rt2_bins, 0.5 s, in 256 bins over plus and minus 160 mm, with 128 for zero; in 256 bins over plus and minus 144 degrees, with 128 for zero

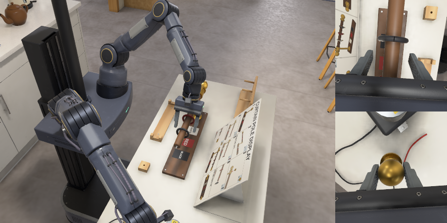R 518 -535 92, 0 6 -100, 84 -54 -3, 46. L 500 -44 161, 0 -35 -94, -100 0 0, 70. Base. Camera 679 -859 1022, -22 70 -68, 94 33 3

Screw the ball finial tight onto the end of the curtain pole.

0 101 206 183 153 121 142 171 129 130 129 128 128 128 208 128 128 128
